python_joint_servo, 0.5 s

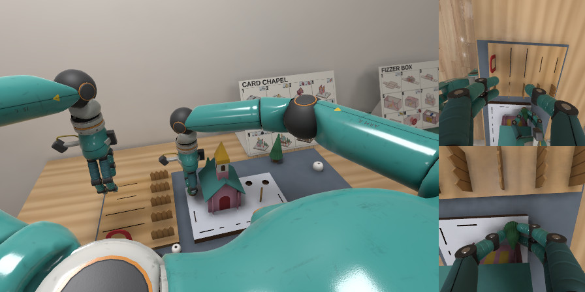R joints 101 5 -86 49 96 -79 64, 492 123 885, 0 0 -100, 100 0 0, 17, tips 0 -18 145, 12 17 146, -12 16 146. L joints 111 86 -99 109 -73 79 42, 427 324 1022, 0 0 -100, 100 0 0, 43, tips 0 30 146, 12 -29 147, -12 -29 147. Torso joints 479. Base. Camera -69 156 1429, 80 -18 -58, -24 -97 -3
right.servo_j([1.758, 0.089, -1.495, 0.863, 1.679, -1.381, 1.113])
right.gripper.move(0.017)
right.move_thumb(0.000, -0.018, 0.145)
right.move_index(0.012, 0.017, 0.146)
right.move_middle(-0.012, 0.016, 0.146)
left.servo_j([1.937, 1.499, -1.732, 1.904, -1.267, 1.381, 0.725])
left.gripper.move(0.043)
left.move_thumb(0.000, 0.030, 0.146)
left.move_index(0.012, -0.029, 0.147)
left.move_middle(-0.012, -0.029, 0.147)
torso.move(0.479)
base.move(0.000, 0.000, 0.000)

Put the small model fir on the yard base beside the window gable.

right.gripper.move(0.035)
right.move_thumb(0.000, -0.027, 0.145)
right.move_index(0.012, 0.026, 0.146)
right.move_middle(-0.012, 0.025, 0.146)
left.gripper.move(0.042)
left.move_thumb(0.000, 0.031, 0.146)
left.move_index(0.012, -0.030, 0.147)
